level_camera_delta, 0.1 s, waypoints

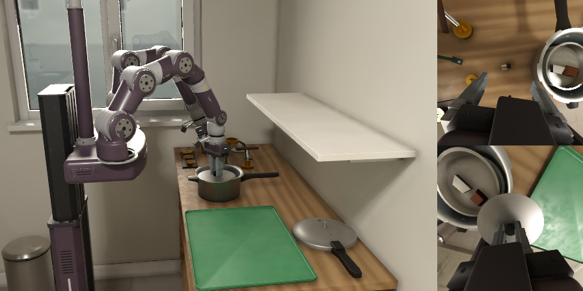R -7 591 1565, 0 100 -1, 69 -1 -72, 23. L -30 590 1868, 37 92 -8, -20 0 -98, 94. Base. Camera 1601, 0 29 96, 100 0 0

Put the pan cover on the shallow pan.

R508500573501499501493 L500500500500500500500 B500500501
